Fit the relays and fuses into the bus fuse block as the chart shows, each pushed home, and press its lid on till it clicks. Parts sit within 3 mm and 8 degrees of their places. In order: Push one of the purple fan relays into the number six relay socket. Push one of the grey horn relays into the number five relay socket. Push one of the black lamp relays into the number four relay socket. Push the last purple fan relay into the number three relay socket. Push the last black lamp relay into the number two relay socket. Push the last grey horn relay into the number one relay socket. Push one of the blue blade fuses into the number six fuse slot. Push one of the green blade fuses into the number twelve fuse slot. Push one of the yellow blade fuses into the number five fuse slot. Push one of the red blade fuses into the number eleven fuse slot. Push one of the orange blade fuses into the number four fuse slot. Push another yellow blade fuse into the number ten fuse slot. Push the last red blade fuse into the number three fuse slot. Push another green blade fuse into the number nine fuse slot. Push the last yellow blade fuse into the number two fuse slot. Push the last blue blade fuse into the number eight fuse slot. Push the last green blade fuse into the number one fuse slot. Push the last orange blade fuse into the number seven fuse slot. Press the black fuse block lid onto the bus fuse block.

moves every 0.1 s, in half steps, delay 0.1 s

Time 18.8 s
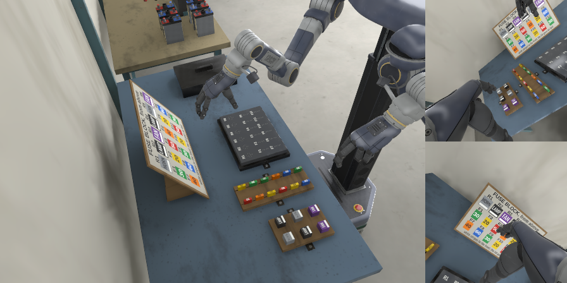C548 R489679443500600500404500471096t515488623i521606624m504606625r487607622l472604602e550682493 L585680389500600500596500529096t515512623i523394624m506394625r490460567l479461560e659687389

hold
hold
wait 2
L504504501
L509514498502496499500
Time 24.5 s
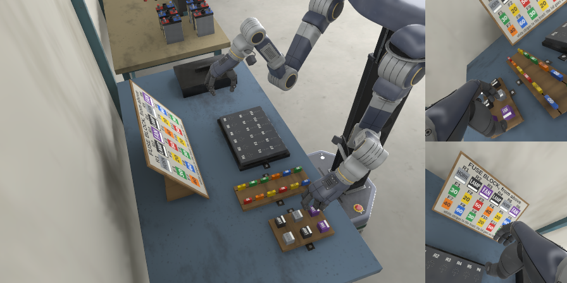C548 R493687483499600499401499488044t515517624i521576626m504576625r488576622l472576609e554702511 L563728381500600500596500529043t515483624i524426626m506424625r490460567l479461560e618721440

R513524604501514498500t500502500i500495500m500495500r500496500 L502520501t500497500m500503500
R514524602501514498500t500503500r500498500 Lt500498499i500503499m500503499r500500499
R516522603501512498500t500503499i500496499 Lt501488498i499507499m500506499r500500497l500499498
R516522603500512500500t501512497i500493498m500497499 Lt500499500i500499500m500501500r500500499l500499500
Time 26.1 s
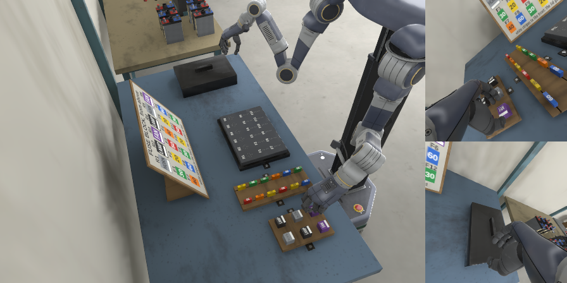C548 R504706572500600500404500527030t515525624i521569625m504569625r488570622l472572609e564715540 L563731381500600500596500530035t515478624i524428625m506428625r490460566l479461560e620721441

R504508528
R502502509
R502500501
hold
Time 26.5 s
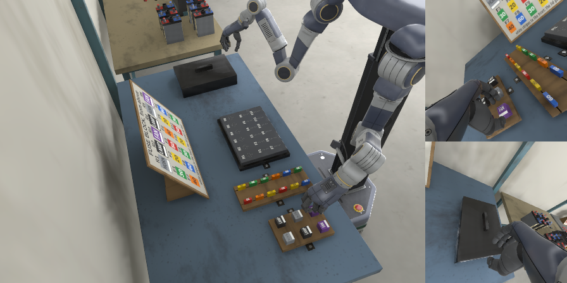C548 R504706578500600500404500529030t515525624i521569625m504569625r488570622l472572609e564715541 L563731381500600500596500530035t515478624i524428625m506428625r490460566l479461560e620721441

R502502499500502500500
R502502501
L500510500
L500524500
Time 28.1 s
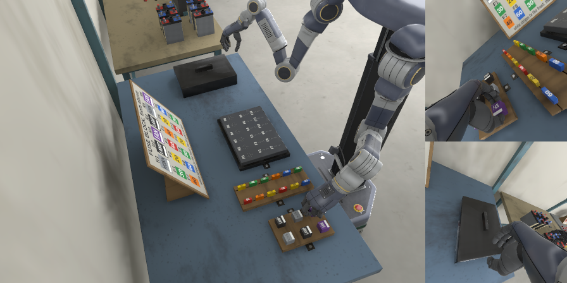C548 R504707578500600500405500530030t515525624i521569625m504569625r488570622l472572609e564715541 L563738381500600500596500530023t515472624i524435625m506434625r490460561l479460555e623721444

L500472500t502479493i498511497r500500497l500500498
L498448508
L492428521r500499497l500499498
L477436543
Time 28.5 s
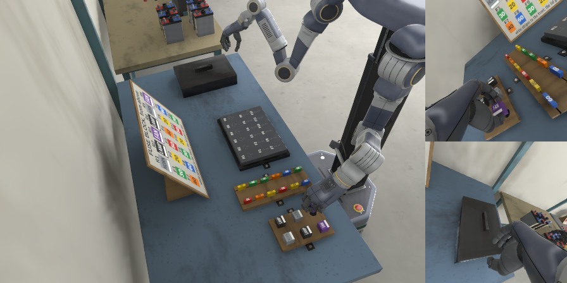C548 R504707578500600500405500530030t515525624i521569625m504569625r488570622l472572609e564715541 L561728383500600500596500530023t515472624i524434626m506434625r490460558l479460553e618721441

L463468568
L454492584r500499499l500499499
L452500590501500502500
L452502590
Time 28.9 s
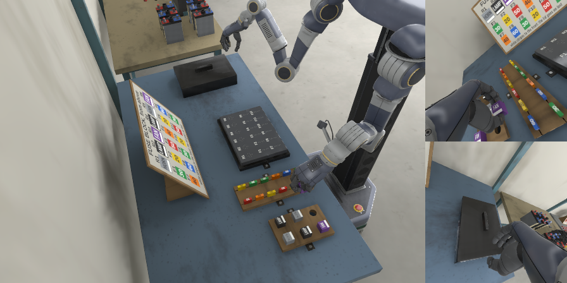C548 R504707578500600500405500530030t515525624i521569625m504569625r488570622l472572609e564715541 L552723400500600500596500530023t515472624i524434626m506434625r490459557l478459552e622721442

L452502590r499499499l500500499
L452500590
L452502590
L452502590
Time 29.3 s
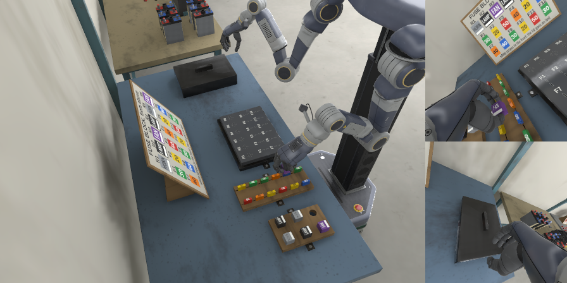C548 R504707578500600500405500530030t515525624i521569625m504569625r488570622l472572609e564715541 L541723419500600500595500530023t515472624i524434626m506434625r490458556l478458551e623721442

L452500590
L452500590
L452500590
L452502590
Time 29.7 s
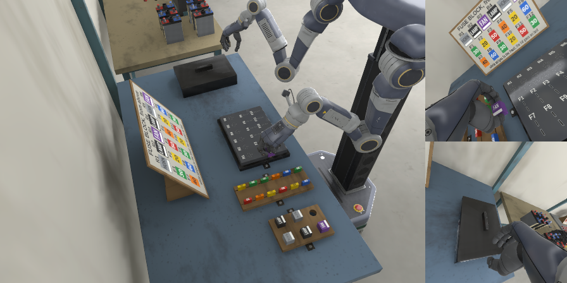C548 R504707578500600500405500530030t515525624i521569625m504569625r488570622l472572609e564715541 L530723439499600500595501530023t515472624i524434626m506434625r490458556l478459551e615721442

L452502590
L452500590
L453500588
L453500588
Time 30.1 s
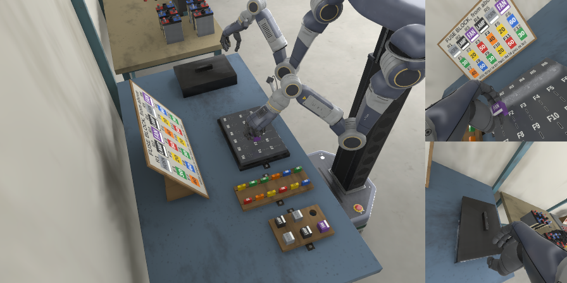C548 R504707578500600500405500530030t515525624i521569625m504569625r488570622l472572609e564715541 L519723459499600500595501530012t516465623i523438625m506438624r490458556l478459551e603718445

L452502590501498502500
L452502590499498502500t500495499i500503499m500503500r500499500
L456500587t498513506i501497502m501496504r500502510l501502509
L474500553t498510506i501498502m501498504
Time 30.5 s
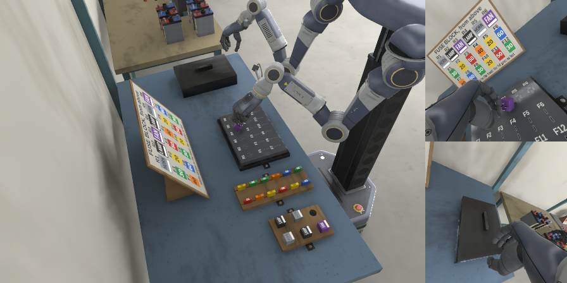C548 R504707578500600500405500530030t515525624i521569625m504569625r488570622l472572609e564715541 L508723479499600499595501531000t516455620i523443624m506444622r490459558l478459553e591713452

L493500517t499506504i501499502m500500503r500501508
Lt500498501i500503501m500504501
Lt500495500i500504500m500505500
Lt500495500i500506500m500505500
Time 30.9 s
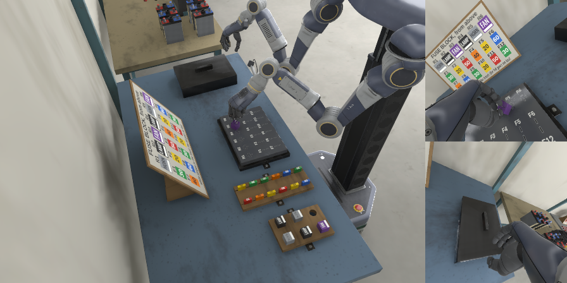C548 R504707578500600500405500530030t515525624i521569625m504569625r488570622l472572609e564715541 L507723481499600499595501531001t515460624i524444626m506446626r490460566l479461560e590712453

Lt500499500i500503500m500499500
L502502499507494504500t500512500i500490500m500488500
L502502494517484511500t500521500i500480501m500480500
L502502492523480515500t500519500i500481500m500482500
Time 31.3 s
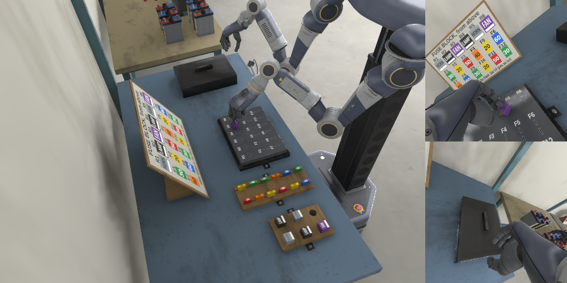C548 R504707578500600500405500530030t515525624i521569625m504569625r488570622l472572609e564715541 L506723481495600505593503536017t515469625i524437626m506436626r490460566l479461560e592713452

L502504492524480518500m500490500
L502504494524480518500
L502504494525478516500
L502504494525478516500
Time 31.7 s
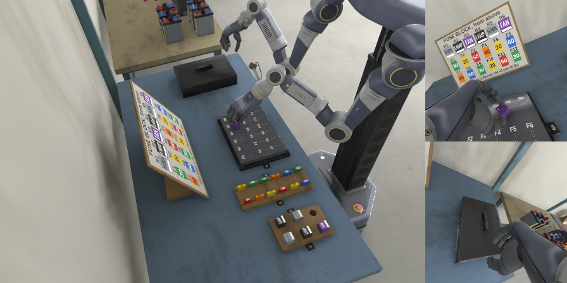C548 R504707578500600500405500530030t515525624i521569625m504569625r488570622l472572609e564715541 L506723480480596522586506551039t515480624i524426626m506426626r490460566l479461560e599716450

L502506494524480518500
L502504494524480518500
L502506494525478516500
L503506497525478516500
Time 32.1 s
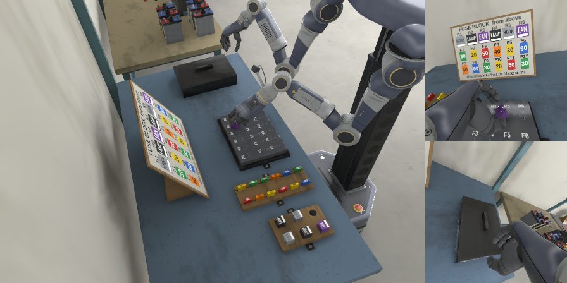C548 R504707578500600500405500530030t515525624i521569625m504569625r488570622l472572609e564715541 L505724479464587534575505565039t515480624i524426626m506426626r490460566l479461560e606719448

L503506497524480518500
L502506494524480518500
L502506494525480516500
L502504499517486511500
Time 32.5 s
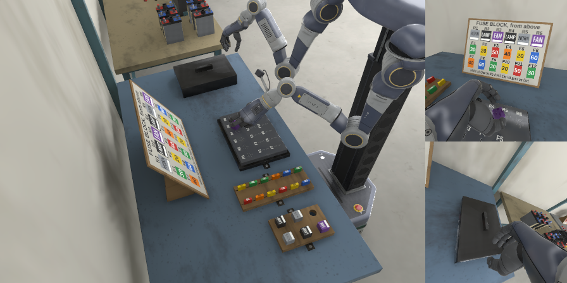C548 R504707578500600500405500530030t515525624i521569625m504569625r488570622l472572609e564715541 L505725479448574542564501577039t515480624i524426626m506426626r490460566l479461560e613720446

hold
L502502501
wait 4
L501502496
hold
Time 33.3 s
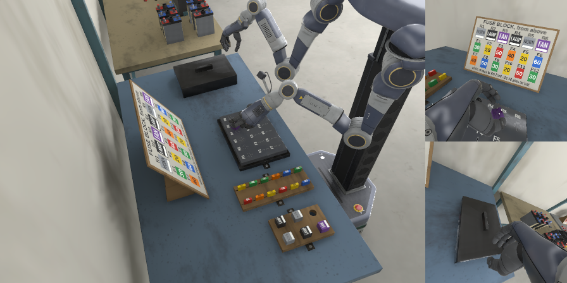C548 R504707578500600500405500530030t515525624i521569625m504569625r488570622l472572609e564715541 L505725479446572543562500578039t515480624i524426626m506426626r490460566l479461560e614721445

hold
hold
L502520501500498500500
L504538501
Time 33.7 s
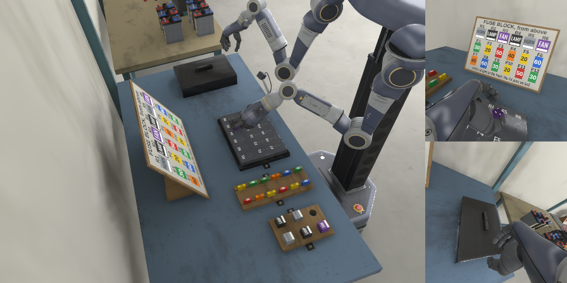C548 R504707578500600500405500530030t515525624i521569625m504569625r488570622l472572609e564715541 L504725478445572543562500578039t515480624i524426626m506426626r490460566l479461560e614721445

L504542501
L502532501
L502520501
hold
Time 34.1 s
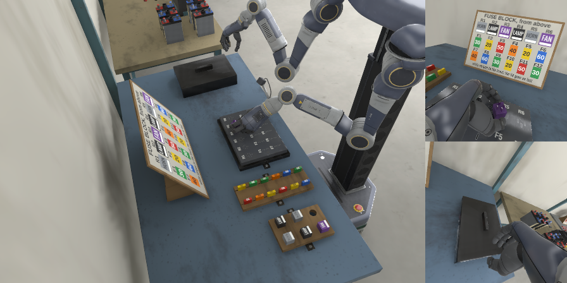C548 R504707578500600500405500530030t515525624i521569625m504569625r488570622l472572609e564715541 L505733479445572543562500579039t515480624i524426626m506426626r490460566l479461560e617721444

hold
hold
Lt500494500i500506500m500506500
hold
Lt500494500i500506500m500506500
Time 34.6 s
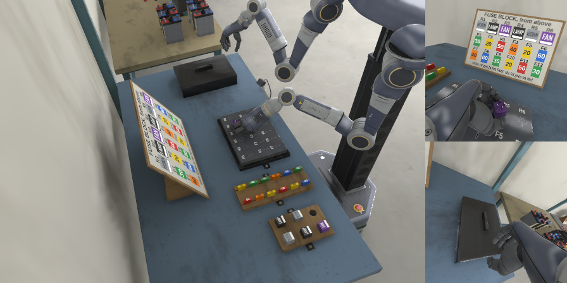C548 R504707578500600500405500530030t515525624i521569625m504569625r488570622l472572609e564715541 L505733479445572543562500579030t515476625i524430626m506431626r490460566l479461560e617721444

Lt500495500i500507500m500506500
Lt500496500i500506500m500506500
Lt500499499i500502499m500501499
Lt501490497i499504498m500503498r500500499l500500499
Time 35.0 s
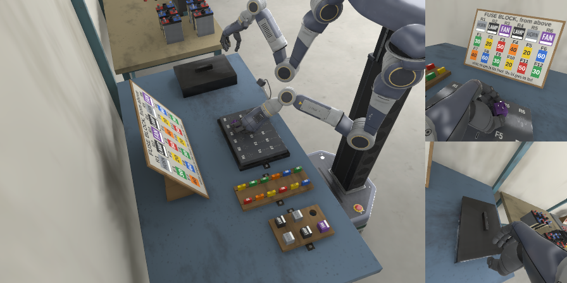C548 R504707578500600500405500530030t515525624i521569625m504569625r488570622l472572609e564715541 L505733479445572543561500579025t515475625i524435626m507435626r490460566l479461560e617721444

Lt502481494i499507497m499507496r500500497l500500497
Lt502477493i499510497m499510496l501500497
Lt502479494r500500497
Li498511497r500500497l501499498
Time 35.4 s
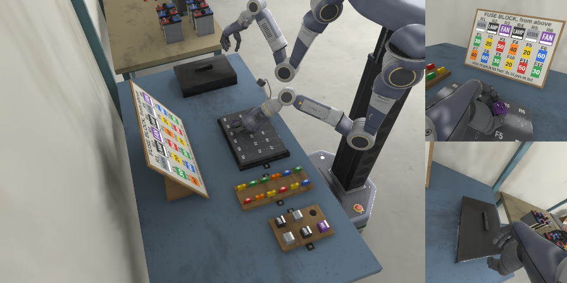C548 R504707578500600500405500530030t515525624i521569625m504569625r488570622l472572609e564715541 L505733479445572543561500579023t515472624i524435625m506434625r490460562l479460557e617721444

Ll501500498
L500502500r500500497l500500498
Ll500500498
Lr500499497l500500498
L502502499
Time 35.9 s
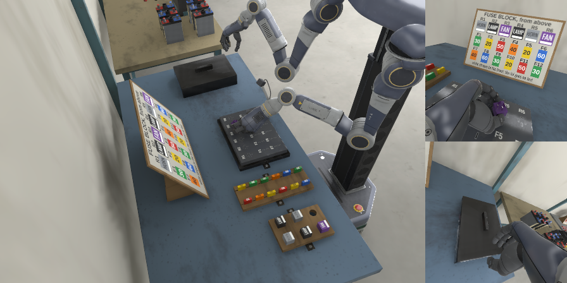C548 R504707578500600500405500530030t515525624i521569625m504569625r488570622l472572609e564715541 L504733479445572543562500579023t515472624i523435625m506435625r490459558l479460553e616721444

Lr500499498l500499498
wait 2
L502490501r500499499l500499499
L502480501498502499500
L500480500487508496500
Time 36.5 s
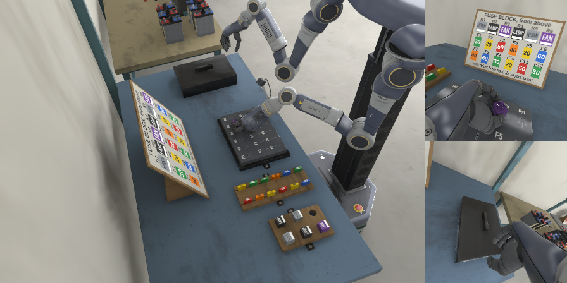C548 R504707578500600500405500530030t515525624i521569625m504569625r488570622l472572609e564715541 L505731479446572543562500578023t515472624i523435625m506435625r490458556l478458551e616721445

L500486500476512491500
L499490502472516488500
L501492504470516487500
L501492504470516489500
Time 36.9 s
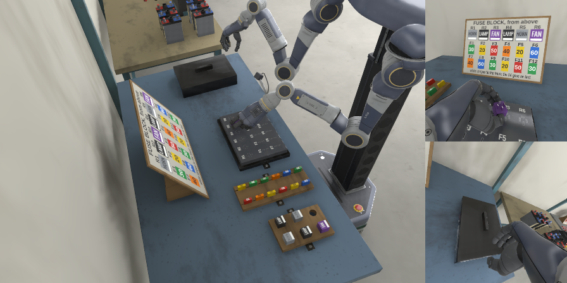C548 R504707578500600500405500530030t515525624i521569625m504569625r488570622l472572609e564715541 L505729479456584532570510570023t515472624i523435625m506435625r490458556l478458551e610720447

L503494505470516489500
L503494505470516489500
L502494507470518489500
L505496506470518487500
